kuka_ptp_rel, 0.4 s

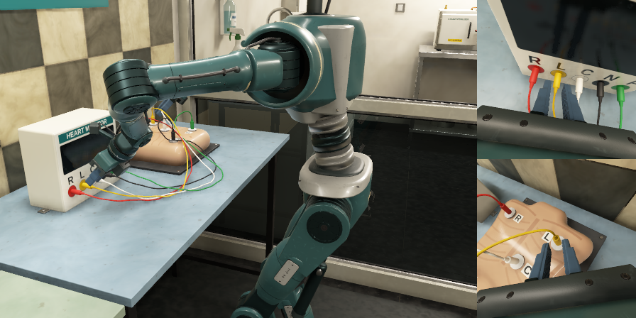R joints 71 47 -81 64 112 -43 -44, 656 -267 127, 49 52 -70, 71 -70 -2, 20. L joints 88 52 -122 108 22 -49 -84, 544 255 75, 71 1 -71, 1 -100 0, 20. Torso joints 424. Base. Camera -223 1132 538, 35 -87 -35, -93 -37 1

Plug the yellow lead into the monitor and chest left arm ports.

R: PTP_REL {A1 2.87, A2 11.63, A3 2.03, A4 12.27, A5 -0.48, A6 -4.69, A7 4.13}
R: GRIP(49.5)
L: PTP_REL {A1 8.10, A2 11.82, A3 -1.04, A4 14.82, A5 3.94, A6 -4.96, A7 -6.24}
L: GRIP(50.0)
